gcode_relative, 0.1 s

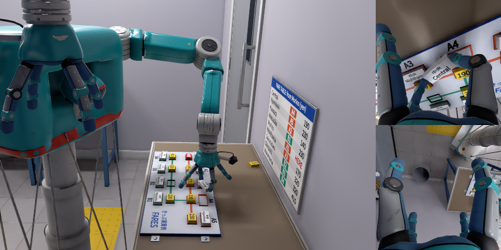R 367 -330 1281, 0 -1 -100, 23 97 -1, 126, tips 0 -73 123, 72 0 123, 0 72 123, -72 0 123. L 411 230 874, 1 0 -100, 71 -71 1, 55, tips 0 33 123, 89 0 114, 0 -35 123, -90 0 113. Base. Camera 717 -666 1435, -36 86 -35, 92 40 3

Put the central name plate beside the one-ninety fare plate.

T1 G91 G1 X0.3 Y0.0 Z-0.1
T2 G91 G1 X2.2 Y-11.3 Z-1.7 A0.0 B0.1 C-5.4 S39.9
